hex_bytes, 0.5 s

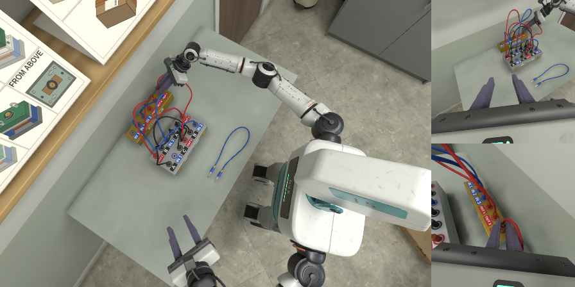R -265 987 484, -66 70 -28, -39 0 92, 13. L -118 767 -89, -42 70 58, 81 0 58, 50. Base. Camera 1085, 0 97 22, 100 0 0

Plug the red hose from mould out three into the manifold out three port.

76080E89C81E7C07FFFF47FD8017FF8008008009C3800800800
